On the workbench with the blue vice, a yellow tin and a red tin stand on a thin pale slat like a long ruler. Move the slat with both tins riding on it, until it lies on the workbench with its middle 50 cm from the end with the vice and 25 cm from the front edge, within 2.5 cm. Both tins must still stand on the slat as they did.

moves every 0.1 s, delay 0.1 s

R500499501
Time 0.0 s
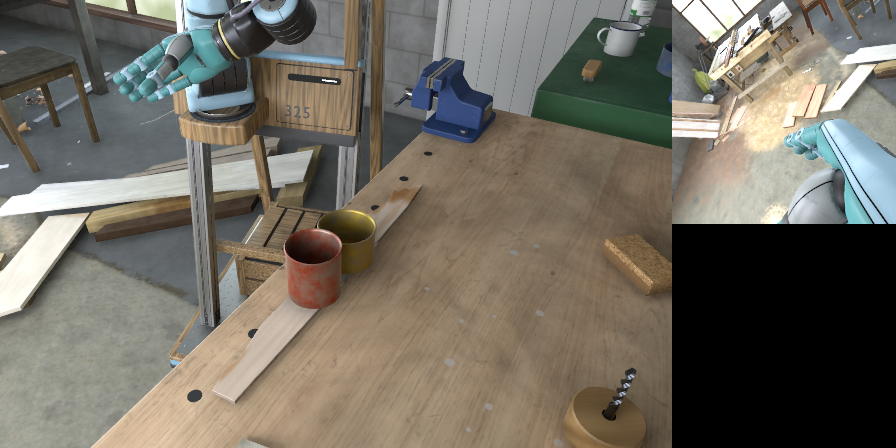C536 R427571433430537439443524579096t515488623i521606624m504606625r487607622l472604602e445499515

R501500501
R503504501499500498500
R507511502498499494500
R513520502497499490500
R520529504496499485500
R528538505495500480500
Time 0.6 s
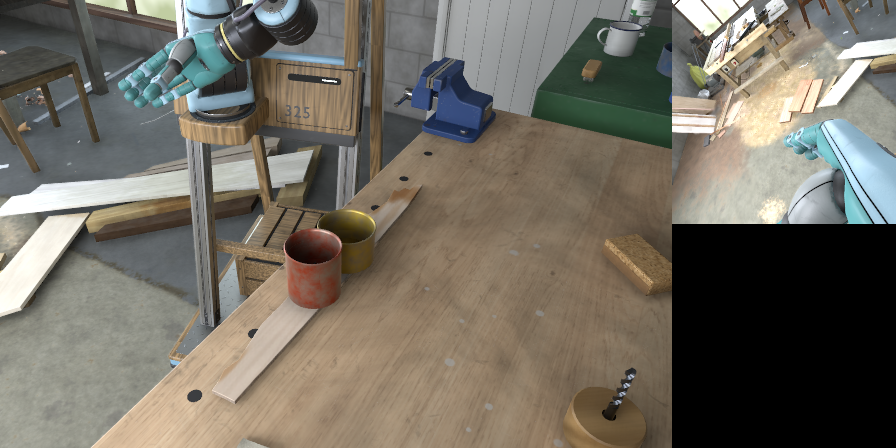C536 R430575433433540438445529578096t515488623i521606624m504606625r487607622l472604602e445499515

R537545508494501475500
R546551511493502470500
R555555514492504466500
R564556518491507463500
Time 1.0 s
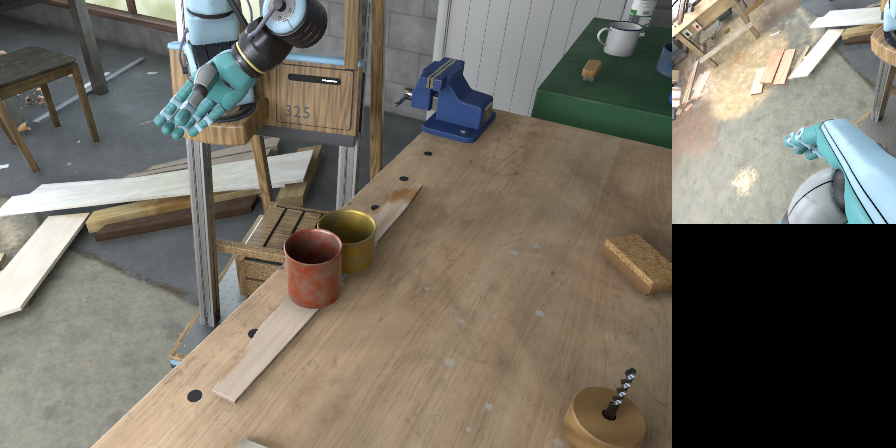C536 R442590435445552435456548576096t515488623i521606624m504606625r487607622l472604602e446499515

R572555521490511459500
R580552523490515457500
R585546524490519455500
R588539525491523454500e506500505
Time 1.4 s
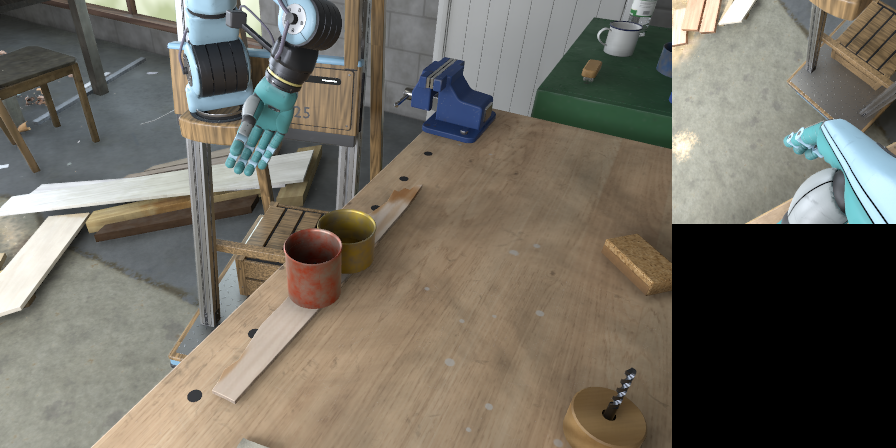C536 R465608441462565434490568573096t515488623i521606624m504606625r487607622l472604602e447499515

R589530524491527453500
R586522521492531454500
R581513517492534455500
R573505512493537457500
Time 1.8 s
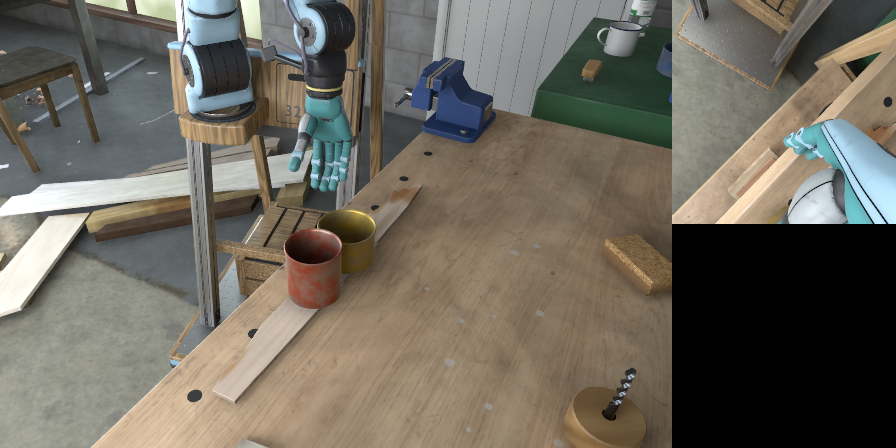C536 R493619449477573436545566560096t515488623i521606624m504606625r487607622l472604602e449499517

R564499508494538459500
R553494503495539461500
R542491499495538464500
R531489496495538467500
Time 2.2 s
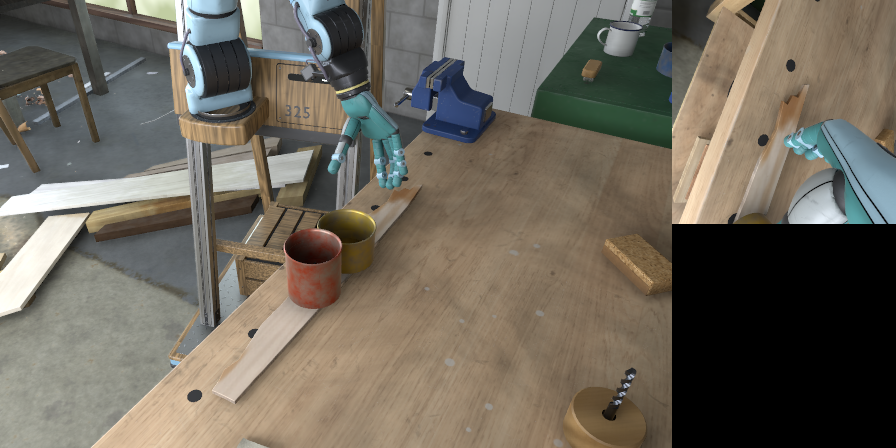C536 R514619451484578439587540528096t515488623i521606624m504606625r487607622l472604602e450499518

R521488495495536471500e503500504
R512488494495534475500
R505488493495531479500
R499490493496527482500
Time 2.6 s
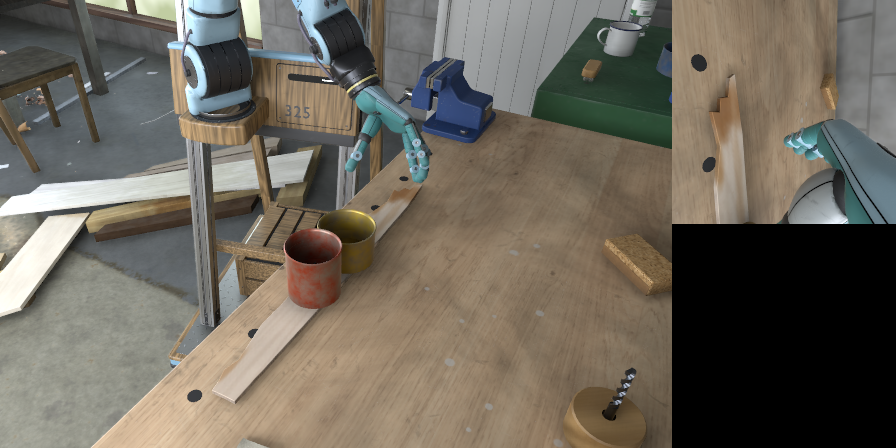C536 R520616449486579441599510489096t515488623i521606624m504606625r487607622l472604602e451499519

R496492495496523485500
R494493496497519488500
R495495497497515492500
R496496498498510495500
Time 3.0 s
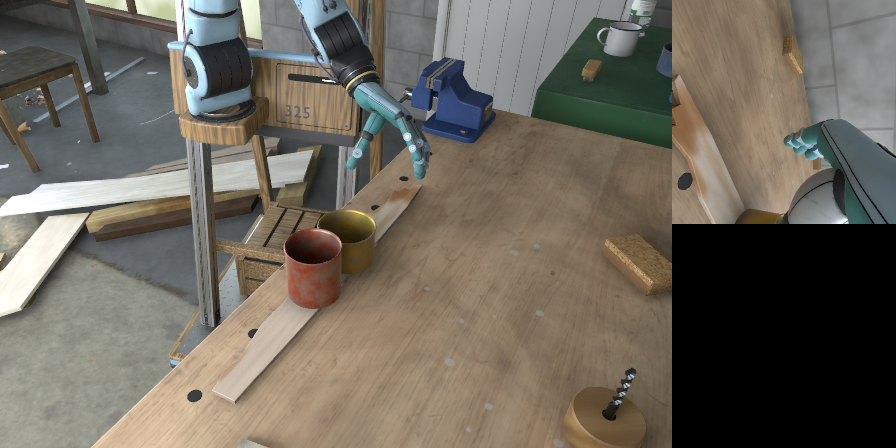C536 R519614447484580442593493465096t515488623i521606624m504606625r487607622l472604602e451499520

hold
hold
R499499501
hold
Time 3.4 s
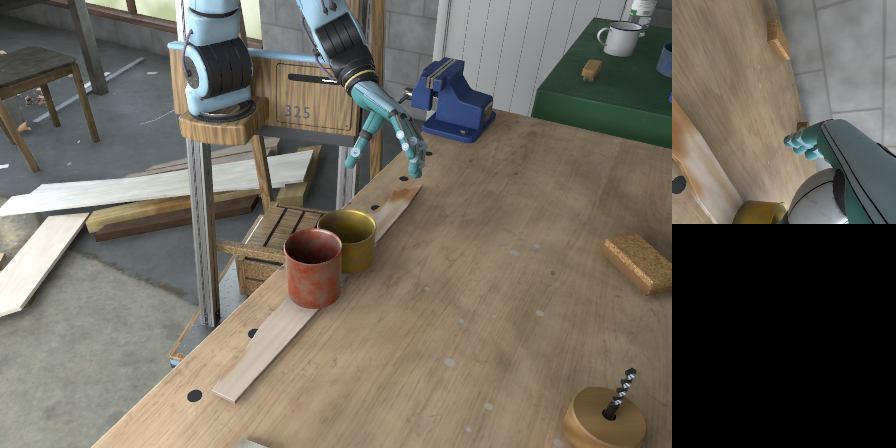C536 R519613447482579442590490459096t515488623i521606624m504606625r487607622l472604602e452499520

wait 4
R500498501
hold
hold
hold
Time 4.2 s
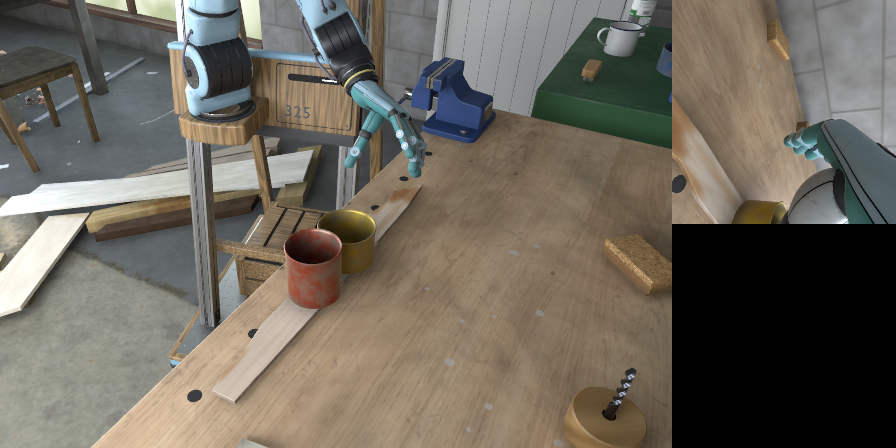C536 R518613447482579442590490459096t515488623i521606624m504606625r487607622l472604602e451499520

R499502498t500501500i500499500m500499500r500499500l500499500
R498506495t500504501i500496501m500495500r500496500l500497502
R497511490t500507501i500493501m500492500r500492500l500495503
R496516488t500509501i500491501m500490500r500490500l500493504
R496520487t500510500i500490500m500490500r500490500l501493503
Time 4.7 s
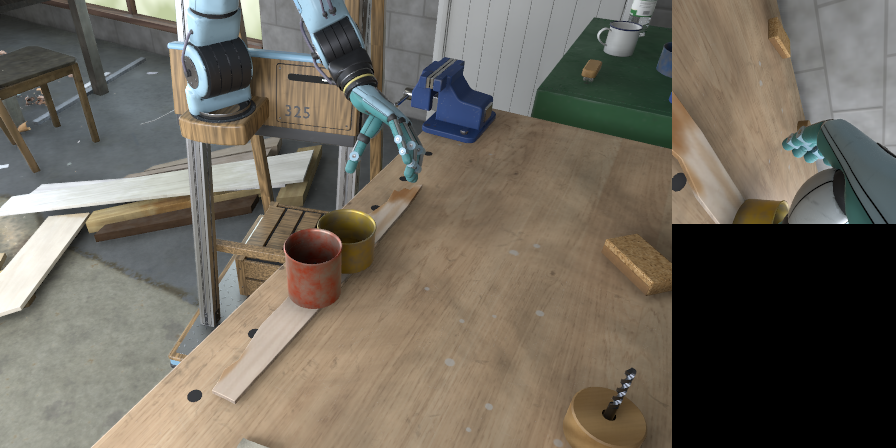C536 R518616444482579442590490459088t515495624i521598626m504598625r488598622l472599605e453500517

R496523488t500511500i500490500m500490500r500490500l501492503
R497524491t500505501i500498500m500499500r500495500l500495502
R498525493500501500500t500518500i500491500m500494500r500496500l500496502
R499525495t500502500i500498500m500497500
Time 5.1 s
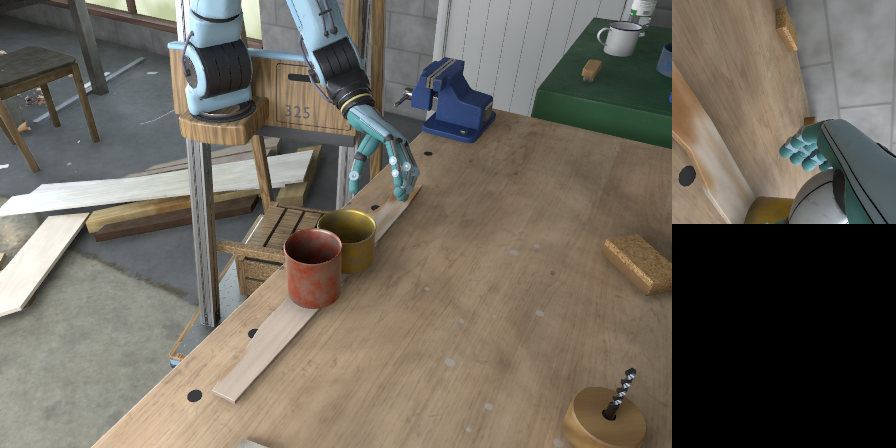C536 R517623441482579442590490458067t515508625i521589626m504591625r488590622l472591608e457502509

R499526497t500506500i500497500
R499525499t500494500i500502500
R500523500
R500520500
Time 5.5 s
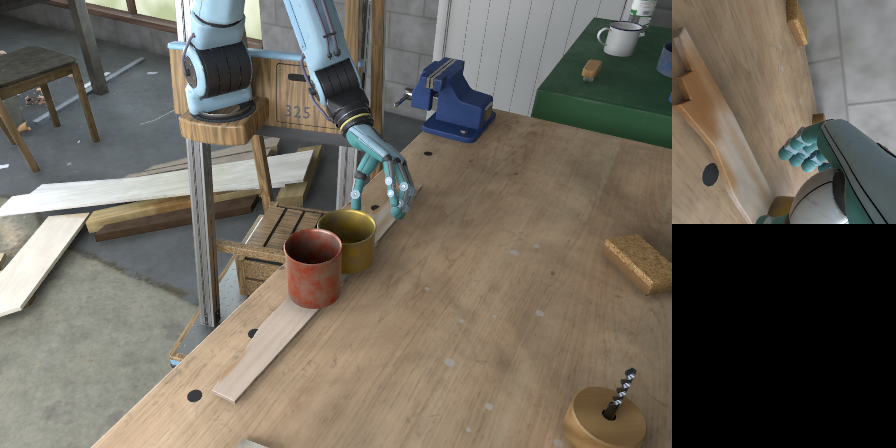C536 R516630440482579442590490458063t515509625i521587626m504588625r488588622l473590609e461505503

R500517501t500498499
R499513501
R499509501
hold
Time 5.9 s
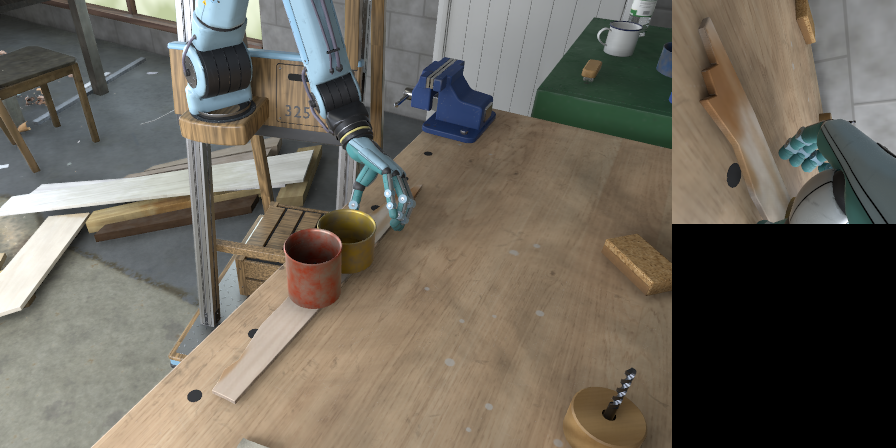C536 R516636440482579442590490458066t513507624i521587626m504588625r488588622l473590609e465509497

hold
Rt503499501
Rt504499501
Rt505499501
Rt506499501
Rt504503500i500497500m500496500r500497500l500498500
Rt503507500i500494500m500493500r500493500l500494500
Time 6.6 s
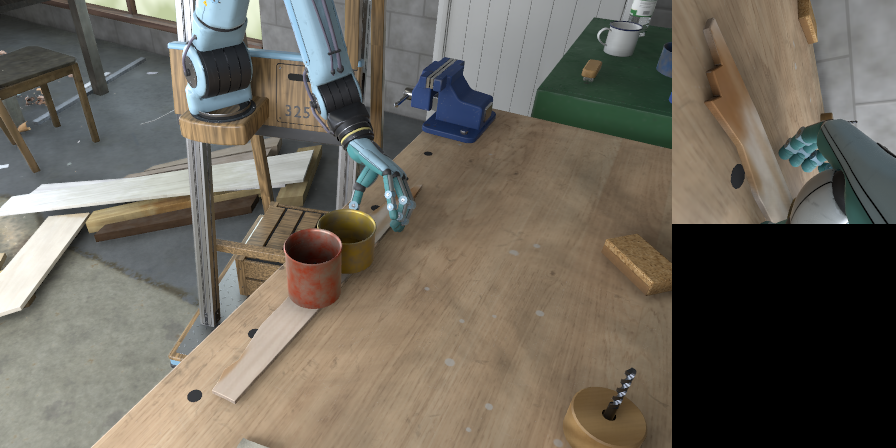C536 R517636440481579442590491457064t512507624i521587626m504587625r488587622l473589609e466509497

Rt503510500i500491500m500490500r500490500l500492500
Rt503512500i500490500m500490500r500489500l499492499
Rt504511500i500490500m500495500r500495500l499492499
Rt504509500i500499500m500495500r500495500l500497500
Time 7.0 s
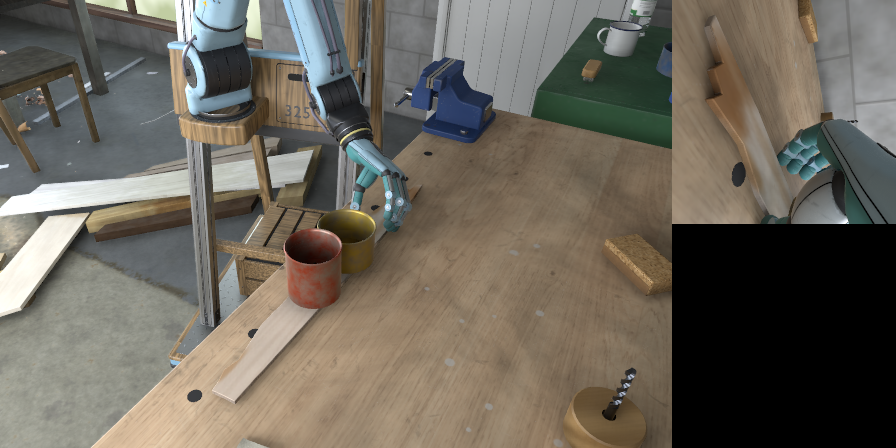C536 R516636440481579442590490458047t511514624i521578626m504575625r488576622l472577609e466509497

Rt504502500i500498499m500499500r500496500l500496500
Rt504508499i500494499m500499499r500496500
Rt505514498i500490498m500498499
Rt505515498
Rt505516498i500489499m500496500r500498500l500498500
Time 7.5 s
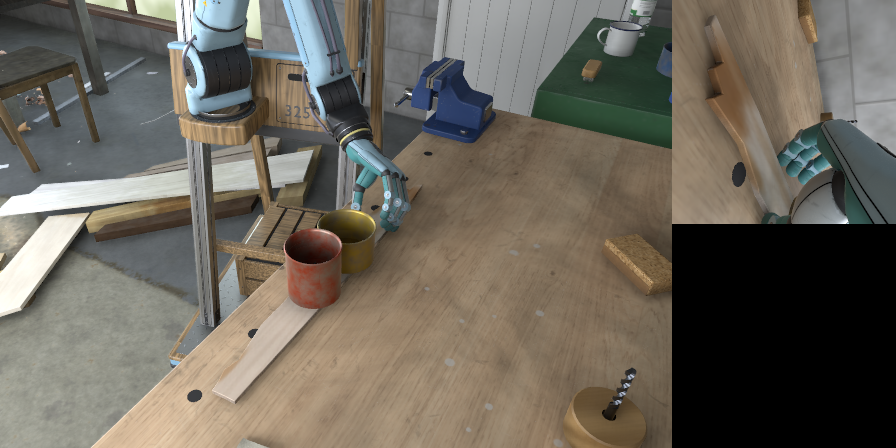C536 R516636440481579442590490458044t511516624i521577625m504573625r488571622l472573609e466509497

Ri500488499r500497500l500497500
hold
hold
R505501502
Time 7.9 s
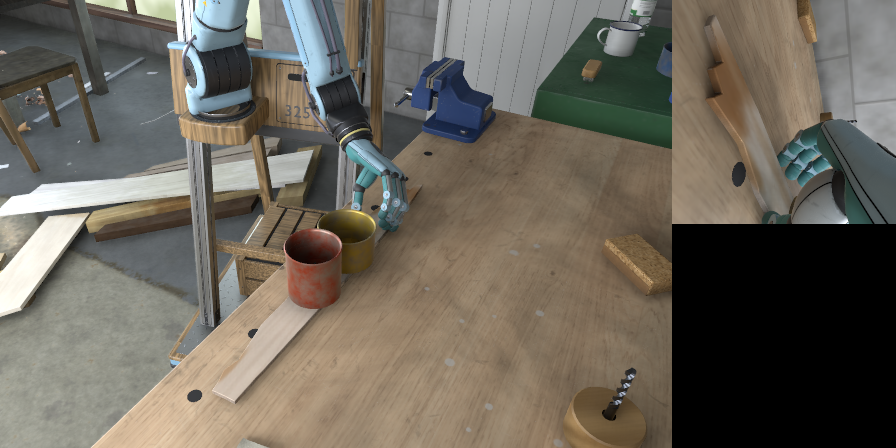C536 R516636440482579442590490458042t511516624i521577626m504569625r488569622l472571609e466509497

R511501504
R522501508501499499500
R532501512
R542501517
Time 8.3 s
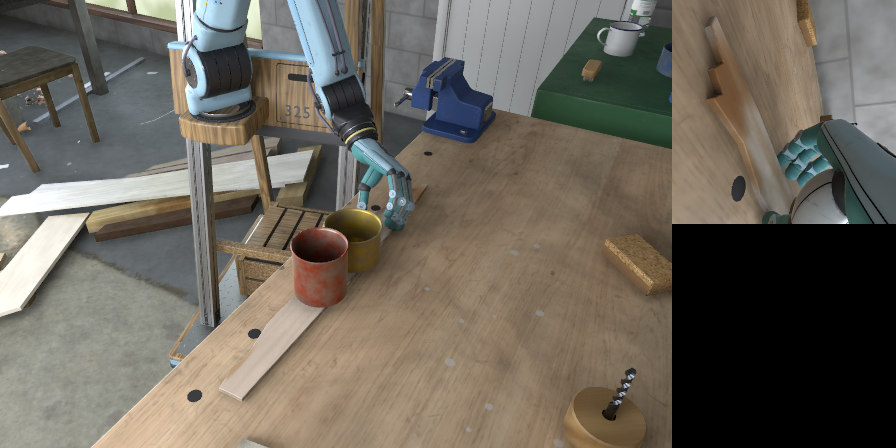C536 R521636441482580442590490458042t511516624i521577626m504569625r488568622l472571609e468510497

R551501520501498499500
R556501522502498499500
R560501523
R562501524502498499500e529512503
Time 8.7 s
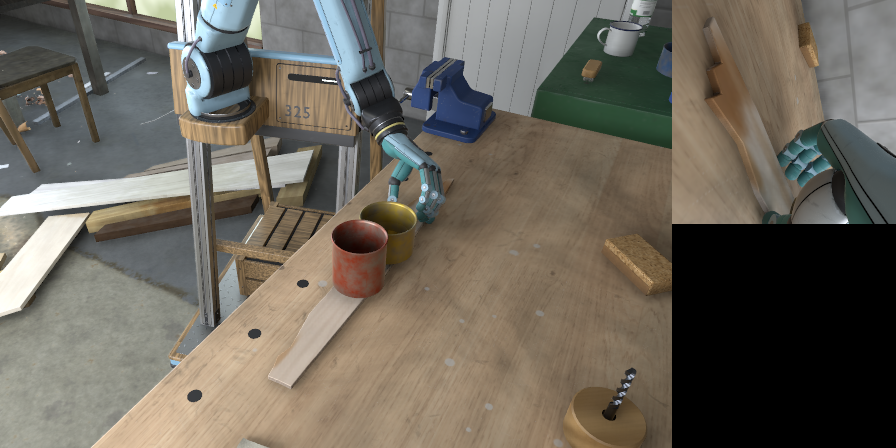C536 R537636447483581443590490459042t511516624i521577626m504569625r488568622l472571609e476512499

R562501525502498499500
R562501525502498499500
R562501525502498499500
R561501524502498499500
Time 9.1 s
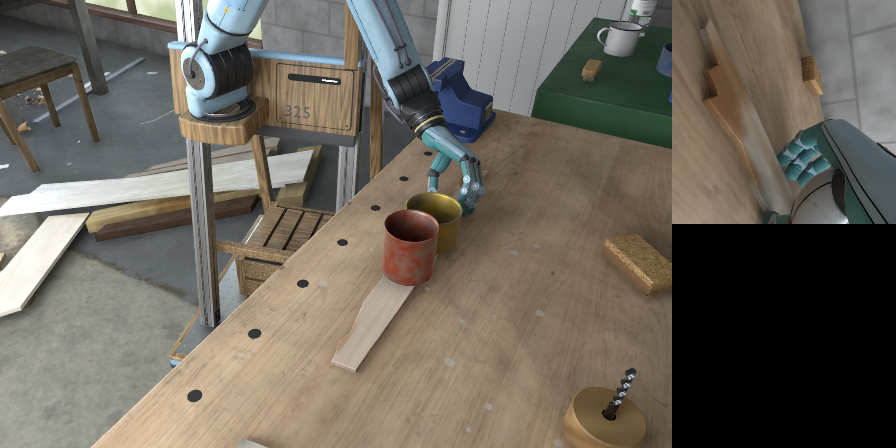C536 R557636454485582444591490460042t511517624i521577626m504569625r488568622l472571609e485516501

R559501523502498499500
R554501521502498499500
R548501519
R537501515
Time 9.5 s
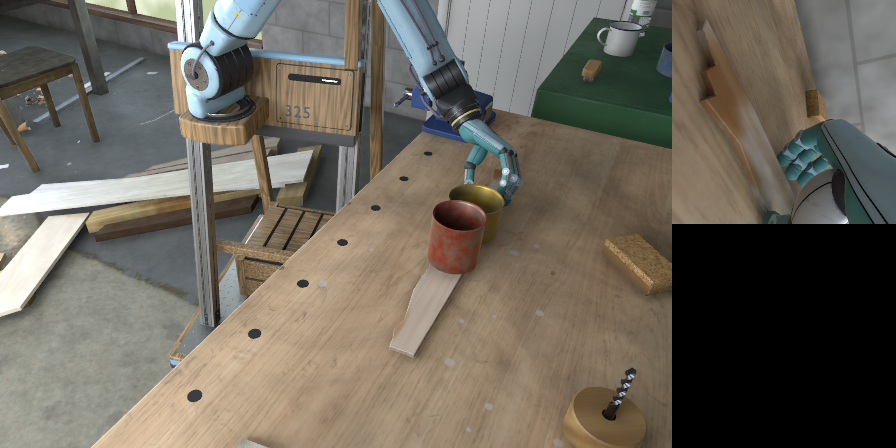C536 R572636460486583446591490460042t511517624i521577626m504569625r488568622l472571609e492520502

R526501512501499499500
R515501507
hold
hold
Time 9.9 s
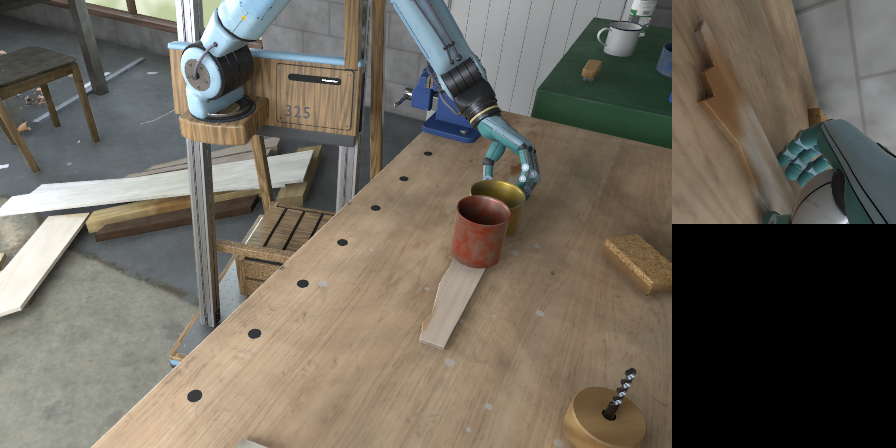C536 R580636463486583446591490461042t511517624i521577626m504569625r488568622l472571609e497523503

hold
R501501502
hold
Rt503508499i500494499
R500500501t500499500i500499500
Ri500501500m500501500r500501500l500501500
R500500501
Rt501499500i500501500m500502500r500502500l500502500
Ri500501500m500502500r500502500l500502500
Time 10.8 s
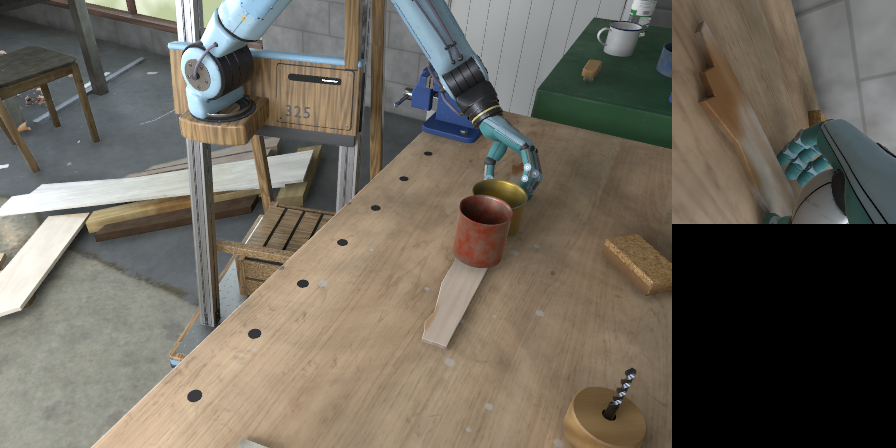C536 R581636463487583446592490461045t510515624i521579626m504570625r488570622l472572609e497523503

Rt501495500i500505500m500506500r500505500l500506500
Rt504491500i500509499m500512500r500512500l500511500
Rt506487500i500511499m500515500r500517500l501514500
Rt508483501i500510500m500514501r500515500l500515498
Rt509481500i500508501m500512501r500513500l500512497
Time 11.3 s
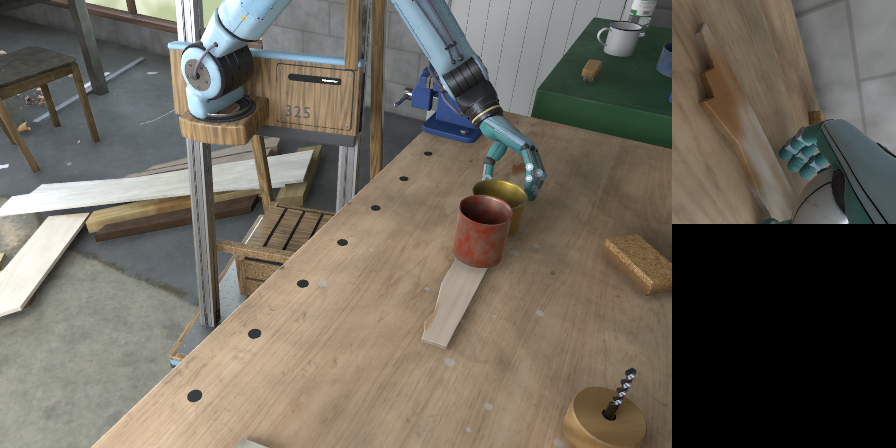C536 R581636463487583446592490461065t510507623i521590625m504585625r488585622l472586609e497523503

Rt509484499i500504500m500507500
Rt510489499i501500500
Rt510494499i500499500l501500500
Rt510497500i500499500
